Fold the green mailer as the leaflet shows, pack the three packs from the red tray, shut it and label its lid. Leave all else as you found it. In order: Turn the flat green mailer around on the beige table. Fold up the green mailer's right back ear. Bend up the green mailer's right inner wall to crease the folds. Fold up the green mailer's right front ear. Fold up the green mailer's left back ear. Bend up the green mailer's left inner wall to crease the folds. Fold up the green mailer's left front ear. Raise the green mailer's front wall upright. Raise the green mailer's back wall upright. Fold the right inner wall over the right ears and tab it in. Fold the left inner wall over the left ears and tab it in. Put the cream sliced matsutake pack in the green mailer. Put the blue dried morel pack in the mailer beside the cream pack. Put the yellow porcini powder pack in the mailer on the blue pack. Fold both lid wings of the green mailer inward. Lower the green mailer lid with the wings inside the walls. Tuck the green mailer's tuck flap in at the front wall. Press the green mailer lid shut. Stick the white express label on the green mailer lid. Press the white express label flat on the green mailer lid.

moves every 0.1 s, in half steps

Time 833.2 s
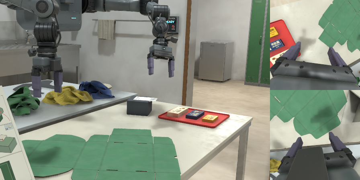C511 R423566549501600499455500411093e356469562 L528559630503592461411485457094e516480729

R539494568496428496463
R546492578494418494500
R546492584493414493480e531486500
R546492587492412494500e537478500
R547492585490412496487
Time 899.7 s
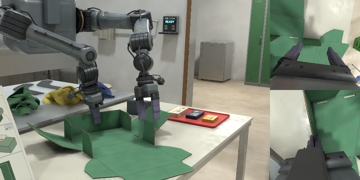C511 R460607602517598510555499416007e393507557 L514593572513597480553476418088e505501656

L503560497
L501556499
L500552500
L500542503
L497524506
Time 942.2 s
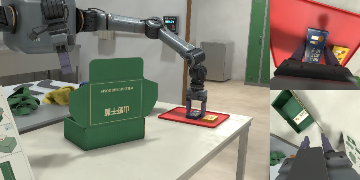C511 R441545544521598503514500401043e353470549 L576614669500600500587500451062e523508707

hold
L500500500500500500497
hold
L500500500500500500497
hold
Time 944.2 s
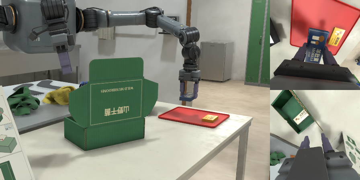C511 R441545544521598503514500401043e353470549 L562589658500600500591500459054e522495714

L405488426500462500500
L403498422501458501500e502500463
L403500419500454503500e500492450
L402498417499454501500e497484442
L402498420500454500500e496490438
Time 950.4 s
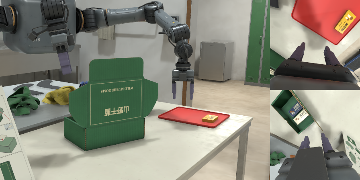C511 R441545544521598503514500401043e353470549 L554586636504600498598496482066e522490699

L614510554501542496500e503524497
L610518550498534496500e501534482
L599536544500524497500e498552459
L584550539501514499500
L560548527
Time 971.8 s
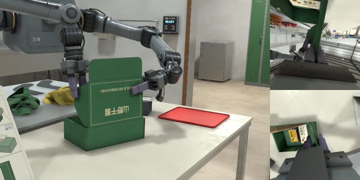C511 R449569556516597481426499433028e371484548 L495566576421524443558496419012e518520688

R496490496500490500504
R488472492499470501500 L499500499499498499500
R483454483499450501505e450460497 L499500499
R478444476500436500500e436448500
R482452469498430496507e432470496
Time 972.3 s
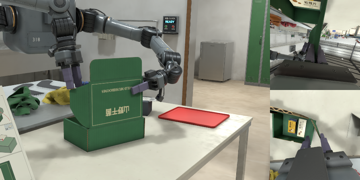C511 R445559552523597488459499409043e361476548 L495566576422524442558495419011e518520688

R495472465498426490500e436498492
R505486460500426486507e443512490
R508490457500426483500e455514493
R508490457501426482507e469512495
R506490456501428482500e486508497
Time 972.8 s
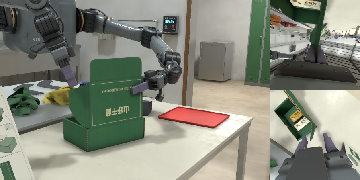C511 R446555541538592511529500404058e347478546 L495566576422524442559495419011e518520688

R505490460500434483500
R504492467500444486500
R504508479501462487500
R507536487507482487500
R506554497511496486503
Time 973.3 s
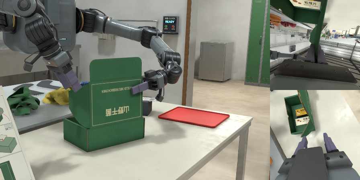C511 R448559534543585529561496421058e348481545 L495566575422524442558495419011e518520688

R507554504511500486500
R508540521512500484500
R511522549515500478500
R513508562515500478503
R518502559511500486500e483522500
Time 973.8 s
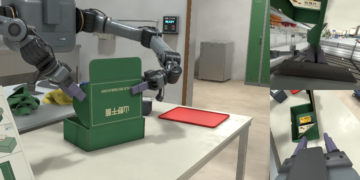C511 R450566545557573539560496420061e341494543 L494566576422524443558495419011e518520688

R524500548504500490500e499508501 L499500501499498499500
R524502539497500492500 L497500503494498497500
R512504531490500488500 L490502510487498490500
R496508524484498482500 L483504517481498485500e508496538
R484512523481498479500 L481508523477500484500
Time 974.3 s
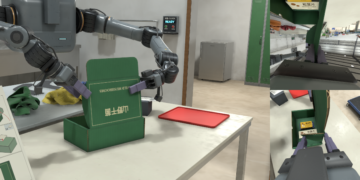C511 R454567553564568535560484422061e337497543 L493566578424524440558484420011e519520693

R479514525478500476500 L479510527474500481500
R479516525475500474500 L479514527473500479500
R481518526475498474500 L479516527471500478500
R482520524477496475500 L481518526473500479500
R484522523477496475500 L482520524471500481500
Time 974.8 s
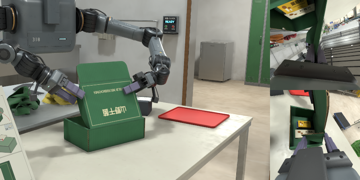C511 R448572561580557521553450431061e323504545 L487570586429523433551451429011e520521704

R485524522477498475500 L482522524471500481500
R485524522477498475500 L484524523473500479500
R486524517478496476500 L486526520474500481500
R489524514481496479500e489522506 L488524519477500484500
R483514500484500488500e486508506 L492518514483500489500
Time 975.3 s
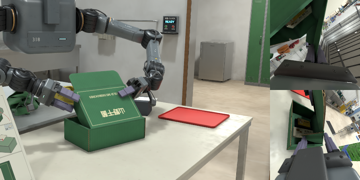C511 R444579565590542513542428446061e316511548 L482576591433519428539427444011e520524711

R470498482490506499500
R464478471503510517500
R467460474521512536500
R477444486534510552500
R487434499544510561500
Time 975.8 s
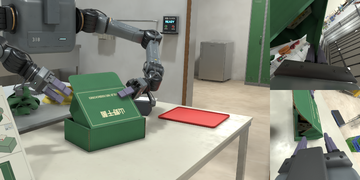C511 R436571560579561513553445435061e310503550 L482576592433518428538426445011e520524712

R495428509545510565500e580422474
R499428516540510566500e600416477
R513434532521510559500e617416485
R535444559494510550500 L500502500
R551456574474508542500
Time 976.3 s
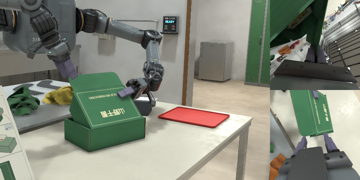C511 R440552570536591521560494420061e337481545 L482576591433518428539426445011e520524712

R560466579464504538500
R570486575463502531500e682420561
R581512566467504526500e679446579
R576526553475504520500e655468587
R562526542482502513500e612474582
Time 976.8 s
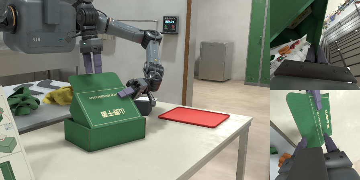C511 R460552588511599492560486421061e384464562 L482576591433518428539426445011e520524711

R543526539486502506500e576486565
R529530547487500499500
R518536551487498490500
R512540542484500485500
R508542530483500483500
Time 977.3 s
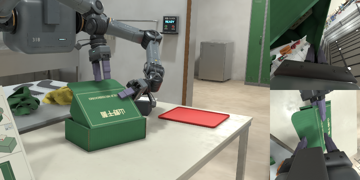C511 R466561599516596477558472424061e400464575 L482577592432518429537426445012e520525711

R506546517483500483500
R504546504481500482500
R507542496480500483500
R510536490483500486500
R514532486484500485500e523512522
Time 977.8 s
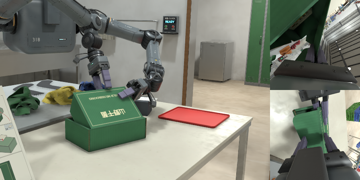C511 R468572598529587460553451431061e408469581 L483577592433519429538425445012e520524711

R517528480487500488500
R517522480491500492500e513524501
R515518478494500494500e507528490
R512512481
R508508486
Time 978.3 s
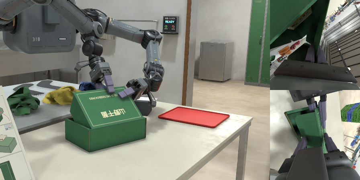C511 R472576594534583455551444435061e411473582 L483577592433519428538425445011e520524711

hold
hold
hold
R504512490500496500500 L493508504493502496500
R505522486500492500500 L490516510484502490500
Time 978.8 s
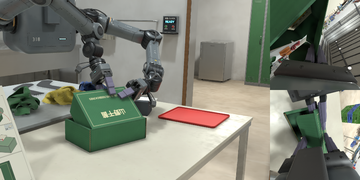C511 R473578593535583456552444436062e411474581 L482577592434518427536422448011e520524711

R500522492 L488522513481500488500
R494520500499498499494 L488524513483500486500
R493520507 L488524513483502486500
R490520507500500500494 L489524512484502488500e499508499
R490520507 L490524510484502488500
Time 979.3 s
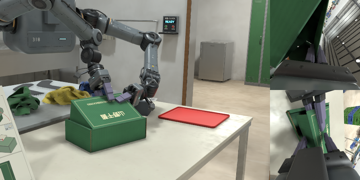C511 R471584594536583457554444437061e412478580 L480583594436515425525412461011e519527713

R490516507 L492522509486500489500
R493512504499500499494 L493520507488500492500
R494508503 L494516506491502495513
R497504500500502497497
L497502503500502500516
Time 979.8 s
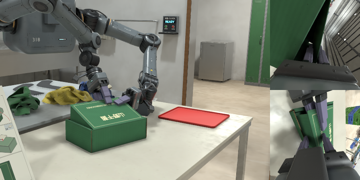C511 R470587596536582457553443437049e413480581 L479587596436513424518407469025e518530712

R501500496500500500500 L500494500
L508488500
L530492521
L556496545499500501503
L576496562
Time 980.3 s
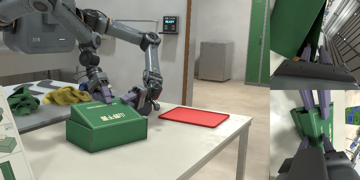C511 R470587595536582456553443437048e413480581 L488585602436512424519406470030e518528717

R497502503500500500514 L584494566503500503504
R492508512 L579488559507500504500
R483516520 L568482551507500504509
R485528519501500501500 L542484543501502499500
R489540512 L521488542497506489509e502470521
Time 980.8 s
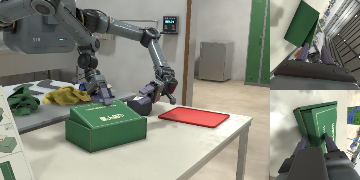C511 R467591598536582456553443437063e414483582 L505582617436514425518408467050e518522728

R492544509e508540500 L518482559491512478500e501454531
R494540506e504544493 L527472581487516468506
R496532507e503538494 L532472597485518461500
R496524504 L533474604485518458500
R497516503 L535482605485518458500
